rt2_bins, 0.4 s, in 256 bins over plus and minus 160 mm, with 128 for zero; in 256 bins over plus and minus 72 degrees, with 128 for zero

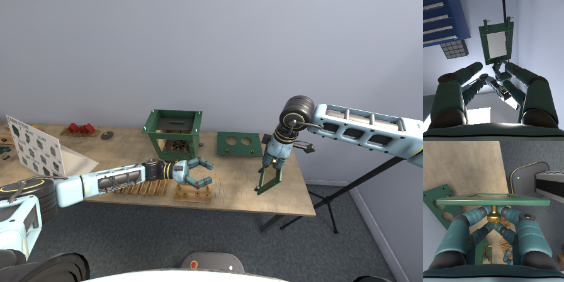R 433 -186 321, 0 0 -100, -96 27 0, 0, tips 19 -5 129, 19 7 130, -19 6 130, -19 -5 130. L 405 31 265, 0 -100 0, 98 0 18, 36, tips 18 26 131, 19 -26 131, -19 -26 131, -19 25 131. Base. Camera 132 4 783, 64 4 -77, 6 -100 0

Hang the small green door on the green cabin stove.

0 126 145 131 128 128 100 255 128 128 128 128 128 128 128 128 128 128 128 128 128 128 128 128 128 128 173 128 128 128 128 128 128 128 128 128 128 128 128 128 128 128
